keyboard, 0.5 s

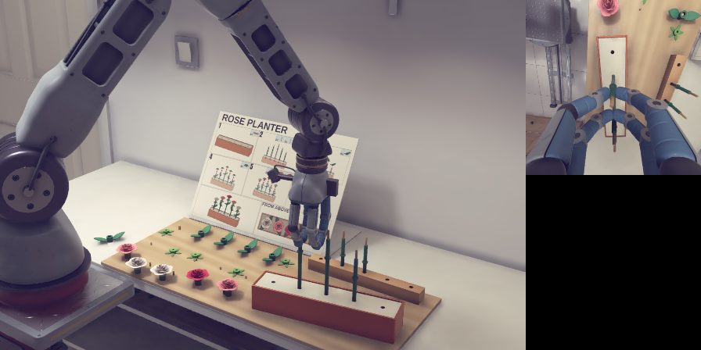R 90 625 1231, -1 100 -1, 43 1 90, 4, tips 18 -10 147, 18 9 146, -18 5 146, -18 -7 146. Base. Camera 802, 0 37 93, 100 0 0

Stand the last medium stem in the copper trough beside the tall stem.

> f22 x4
